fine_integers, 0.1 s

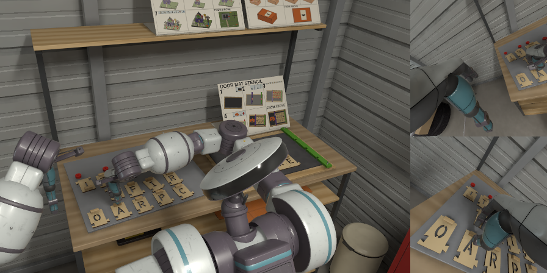R 641 237 61, 0 -1 -100, 100 5 0, 23, tips 21 36 153, 30 80 155, 6 80 154. L 455 476 303, 0 1 -100, -97 -26 0, 119, tips 21 14 152, 30 -130 154, 6 -130 154. Base. Camera -449 439 1021, 75 -40 -53, -44 -90 6
64133,23749,6128,21567,22700,-109,2328,2084,3600,15280,2993,7972,15453,580,7964,15447,45487,47578,30350,-24859,19101,85,11900,2138,1352,15194,2994,-12958,15361,579,-13009,15449,0,0,0

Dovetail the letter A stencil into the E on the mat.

64125,23763,5428,21625,22762,-76,2333,2099,3596,15277,2990,7957,15401,582,7971,15444,45500,47597,30326,-24863,19104,82,11900,2137,1351,15194,2994,-12958,15361,579,-13009,15449,2,21,3
